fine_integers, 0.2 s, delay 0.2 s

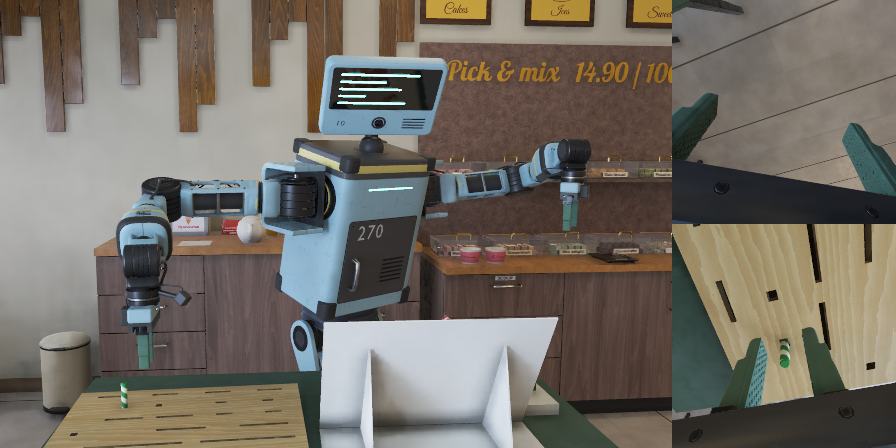R 108 -708 929, 0 1 -100, 83 -56 0, 32. L 415 431 1151, 0 -1 -100, -35 94 -1, 110. Base. Camera 1323 -1241 1367, -75 65 -12, 66 76 0
10827,-70819,92934,-27676,-14765,-70,3225,41486,43135,115077,5610,-30849,98,11000,0,0,0

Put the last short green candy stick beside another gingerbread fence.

7252,-74327,90500,-27720,-14776,-31,3225,41499,43135,115097,5614,-30850,94,11000,-10,-8,1
